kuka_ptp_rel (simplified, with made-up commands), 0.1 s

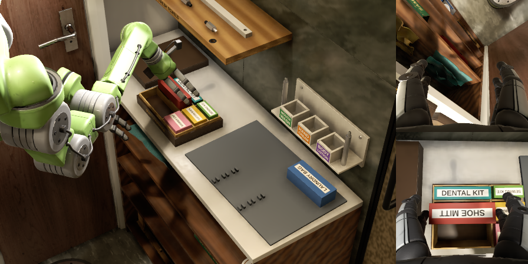R joints -44 25 49 27 131 95 -78, 598 184 880, 49 -1 -87, 6 -100 4, 126, tips 18 -83 141, 18 83 142, -18 76 144, -18 -77 144. L joints 1 -45 30 122 148 102 106, 349 205 771, 37 1 -93, -70 66 -27, 126, tips 18 74 147, 18 -74 147, -18 -74 147, -18 74 147. Torso joints 658. Base. Camera -105 -1255 2152, 35 65 -68, 88 -48 -1

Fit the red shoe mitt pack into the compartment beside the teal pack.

R: PTP_REL {A1 0.36, A2 -1.62, A3 2.11, A4 1.22, A5 -0.59, A6 1.54, A7 0.22}
R: SET_middle({middle_x 0.0, middle_y 2.0, middle_z 0.3})
R: SET_ring({ring_x 0.0, ring_y -1.8, ring_z -0.2})
